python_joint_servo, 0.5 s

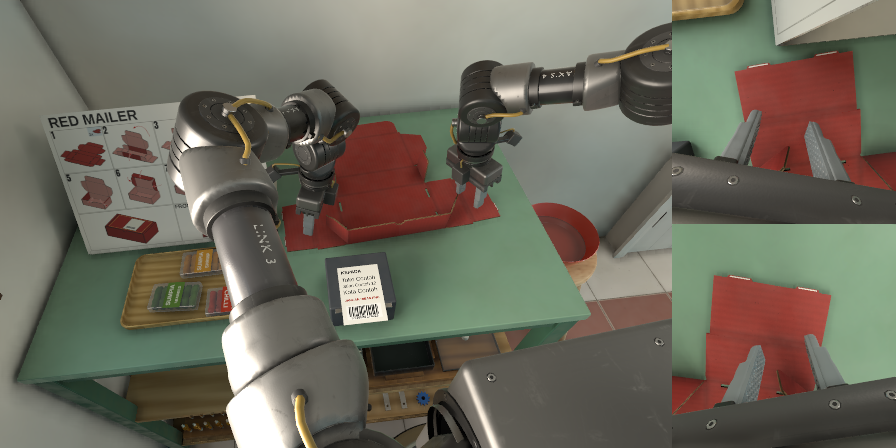R joints 98 1 -120 68 -73 15 45, 600 -118 40, 1 -15 -99, -93 -37 5, 45. L joints 99 17 -120 76 -72 10 35, 606 242 40, 1 15 -99, 92 -39 -5, 49. Torso joints 681. Base. Camera 58 261 706, 62 -8 -78, -18 -98 -4
right.servo_j([1.711, 0.021, -2.096, 1.185, -1.272, 0.257, 0.779])
right.gripper.move(0.045)
left.servo_j([1.724, 0.298, -2.098, 1.319, -1.262, 0.170, 0.606])
left.gripper.move(0.049)
torso.move(0.681)
base.move(0.000, 0.000, 0.000)

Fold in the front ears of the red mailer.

right.servo_j([1.725, 0.122, -2.018, 1.441, -1.247, 0.188, 1.324])
right.gripper.move(0.050)
left.servo_j([1.748, 0.399, -2.058, 1.560, -1.235, 0.127, 1.125])
left.gripper.move(0.051)
